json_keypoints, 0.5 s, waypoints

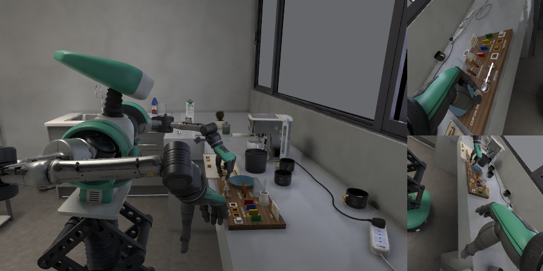R 330 -423 1041, 0 0 -100, 51 86 0, 96, tips 15 -12 123, 21 106 124, 4 106 125, -13 107 122, -28 104 102. L 472 145 926, -1 0 -100, -73 68 1, 5, tips 15 -32 124, 16 -59 125, 7 -44 65, -10 -41 58, -22 -41 52. Base. Camera 306 -933 1395, 6 97 -25, 100 -6 1
{"right": {"points": [329.9, -422.5, 1161.5, 300.2, -472.7, 1041.6, 359.0, -372.7, 1041.3], "thumb": [15.0, -12.1, 123.1], "index": [21.1, 105.7, 124.2], "middle": [4.0, 106.3, 125.3], "ring": [-12.5, 106.7, 121.6], "little": [-28.1, 104.4, 102.2]}, "left": {"points": [472.8, 144.4, 1045.7, 463.0, 153.3, 925.8, 481.0, 136.5, 925.6], "thumb": [15.3, -32.1, 123.7], "index": [15.8, -59.2, 125.1], "middle": [6.7, -44.4, 64.7], "ring": [-9.6, -41.4, 57.6], "little": [-21.7, -41.1, 52.1]}, "base": [0.0, 0.0, 0.000]}

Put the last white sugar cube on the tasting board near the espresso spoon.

{"right": {"points": [329.1, -421.9, 1161.9, 300.0, -472.6, 1042.1, 358.3, -372.4, 1041.6], "thumb": [14.9, -12.0, 123.1], "index": [21.1, 105.6, 124.2], "ring": [-12.6, 106.7, 121.6]}, "left": {"points": [483.0, 34.6, 1048.8, 473.2, 38.7, 928.9, 491.9, 31.7, 928.8], "thumb": [16.6, -38.8, 121.8], "index": [16.5, -54.0, 123.8], "middle": [6.6, -44.3, 64.8], "ring": [-9.7, -41.6, 57.4], "little": [-21.1, -40.3, 52.6]}, "base": [-0.6, 1.2, -0.001]}
